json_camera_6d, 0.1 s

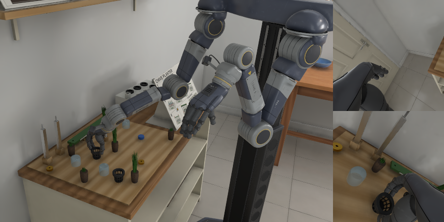R -314 170 1376, -5 89 45, -79 -31 53, 45, tips 15 14 125, 24 75 125, 7 74 126, -10 40 66, -22 39 59. L 98 46 929, -5 89 45, 81 -23 54, 96, tips 15 12 123, 21 -106 124, 4 -106 125, -13 -107 122, -28 -104 102. Base. Camera 835, 5 -89 -45
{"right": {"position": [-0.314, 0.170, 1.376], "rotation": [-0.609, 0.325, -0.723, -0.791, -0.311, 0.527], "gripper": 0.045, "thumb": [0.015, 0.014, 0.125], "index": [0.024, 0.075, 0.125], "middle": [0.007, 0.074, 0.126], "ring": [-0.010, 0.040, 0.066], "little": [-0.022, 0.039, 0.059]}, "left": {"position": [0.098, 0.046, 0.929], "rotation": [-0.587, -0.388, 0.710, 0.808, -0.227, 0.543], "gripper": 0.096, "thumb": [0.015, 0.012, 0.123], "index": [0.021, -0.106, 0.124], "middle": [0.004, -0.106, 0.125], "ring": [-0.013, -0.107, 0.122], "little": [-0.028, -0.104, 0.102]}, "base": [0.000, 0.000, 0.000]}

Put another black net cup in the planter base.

{"right": {"position": [-0.314, 0.170, 1.376], "rotation": [-0.609, 0.326, -0.723, -0.791, -0.311, 0.527], "gripper": 0.029, "thumb": [0.015, 0.024, 0.123], "index": [0.023, 0.072, 0.125], "middle": [0.007, 0.070, 0.124], "ring": [-0.010, 0.040, 0.063], "little": [-0.021, 0.039, 0.057]}, "left": {"position": [0.098, 0.046, 0.929], "rotation": [-0.587, -0.388, 0.710, 0.808, -0.227, 0.544], "gripper": 0.096, "thumb": [0.015, 0.012, 0.123], "index": [0.021, -0.106, 0.124], "middle": [0.004, -0.106, 0.125], "ring": [-0.013, -0.107, 0.122], "little": [-0.028, -0.104, 0.102]}, "base": [0.000, 0.000, 0.000]}
